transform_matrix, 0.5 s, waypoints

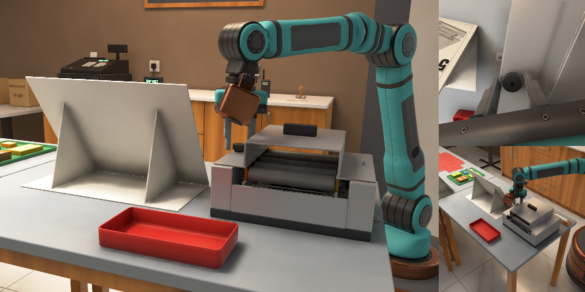R 822 -85 112, 0 0 -100, -80 60 0, 39. Camera 1440 533 296, -65 -73 -21, -75 67 3
matrix: -0.598 -0.801 -0.002 0.822 -0.801 0.598 -0.001 -0.085 0.002 0.001 -1.000 0.112; gripper: 0.039

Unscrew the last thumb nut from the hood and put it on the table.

matrix: -0.892 -0.451 -0.004 0.822 -0.451 0.892 -0.001 -0.085 0.004 0.001 -1.000 0.112
